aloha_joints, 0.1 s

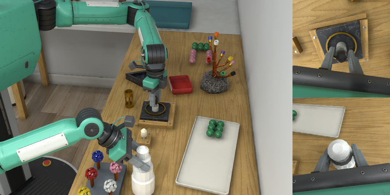R joints 69 24 -66 84 -124 59 18, 778 -30 137, 57 43 -71, 61 -79 0, 48. L joints 77 54 -80 102 -98 90 -128, 587 306 74, 0 0 -100, -9 100 0, 31. Torso joints 629. Camera 1240 -658 924, -48 66 -58, 82 58 -1
[1.340, 0.945, -1.401, 1.776, -1.708, 1.577, -2.235, 0.29, 1.211, 0.425, -1.151, 1.460, -2.165, 1.024, 0.312, 0.43, 0.629]

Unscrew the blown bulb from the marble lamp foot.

[1.343, 0.944, -1.407, 1.780, -1.714, 1.578, -2.396, 0.29, 1.212, 0.428, -1.150, 1.464, -2.166, 1.025, 0.314, 0.34, 0.629]
